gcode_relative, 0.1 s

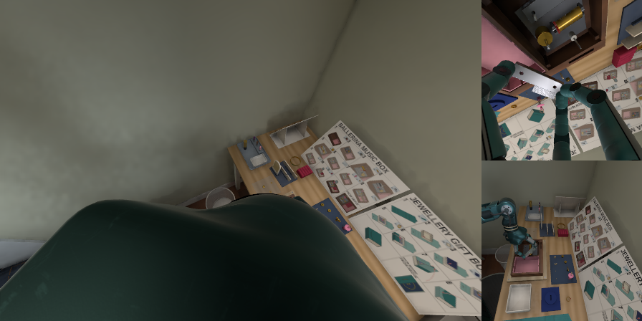R 347 -165 899, 51 -31 -80, 84 -2 54, 44, tips 0 -78 150, 6 3 152, -6 3 152. Base. Camera 88 30 1687, 43 22 -88, 45 -89 0

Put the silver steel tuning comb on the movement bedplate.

G91 G1 X1.0 Y10.0 Z-2.4 A-1.8 B3.2 C6.5 S29.4
